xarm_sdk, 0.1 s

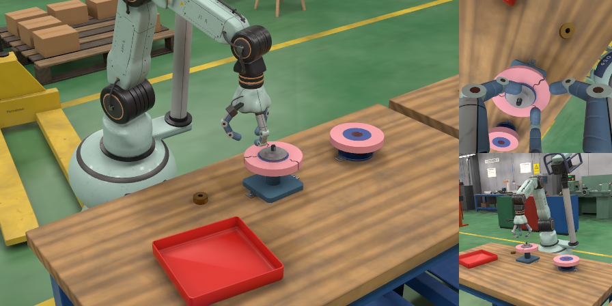R 401 118 1000, 0 -1 -100, -99 13 0, 48, tips 0 -32 132, 27 16 132, -28 16 132. Base. Camera 1614 -777 1786, -72 49 -48, 57 82 -2
arm.set_servo_cartesian([400.8, 118.0, 999.6, -179.9, -0.5, -97.5])
arm.set_gripper_position(286)
arm.move_thumb(0.0, -31.9, 132.3)
arm.move_index(27.5, 16.0, 132.4)
arm.move_middle(-27.9, 15.7, 132.3)
base.move(0.0, 0.0, 0.0)

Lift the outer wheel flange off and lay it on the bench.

arm.set_servo_cartesian([413.4, 161.8, 986.8, -179.9, -0.1, -95.8])
arm.set_gripper_position(291)
arm.move_thumb(0.0, -32.2, 132.8)
arm.move_index(28.3, 15.7, 132.5)
arm.move_middle(-28.1, 15.9, 132.4)
base.move(-0.1, 0.1, 0.0)
